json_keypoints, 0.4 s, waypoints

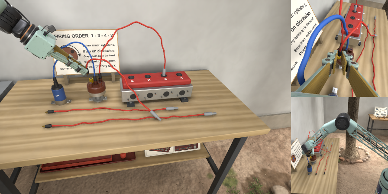R 965 -349 177, 13 -68 -72, -99 -16 -3, 14. Base. Camera 149 -496 569, 80 -17 -58, -19 -98 3
{"arm": {"points": [949.4, -267.8, 264.1, 981.8, -346.5, 177.9, 948.6, -351.9, 176.9]}, "base": [0.0, 0.0, 0.000]}

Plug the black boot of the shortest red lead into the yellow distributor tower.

{"arm": {"points": [952.2, -277.9, 248.9, 979.5, -359.9, 165.0, 959.5, -363.3, 164.3]}}
